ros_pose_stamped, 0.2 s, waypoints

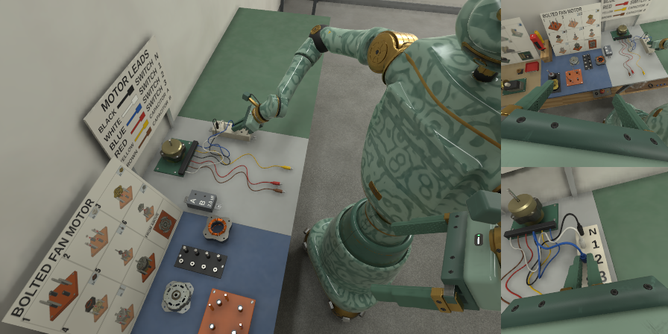R 456 -465 57, 65 -38 -66, -50 -87 1, 10. L 391 246 480, 55 -40 -73, -75 -62 -22, 110. Base. Camera 614 317 883, -15 -57 -81, -96 29 -2
right_pose: {position: {x: 0.4557, y: -0.4650, z: 0.0571}, orientation: {x: 0.881, y: -0.232, z: 0.396, w: 0.111}}
right_gripper: {position: 0.0104}
left_pose: {position: {x: 0.3910, y: 0.2460, z: 0.4799}, orientation: {x: 0.825, y: -0.430, z: 0.363, w: 0.054}}
left_gripper: {position: 0.1100}
base: {forward: 0.0000, left: 0.0000, turn_left: 0.000}

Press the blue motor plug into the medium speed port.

right_pose: {position: {x: 0.4550, y: -0.4648, z: 0.0410}, orientation: {x: 0.886, y: -0.235, z: 0.387, w: 0.106}}
right_gripper: {position: 0.0004}
left_pose: {position: {x: 0.3919, y: 0.2454, z: 0.4792}, orientation: {x: 0.825, y: -0.430, z: 0.362, w: 0.053}}
base: {forward: 0.0003, left: 0.0002, turn_left: 0.001}
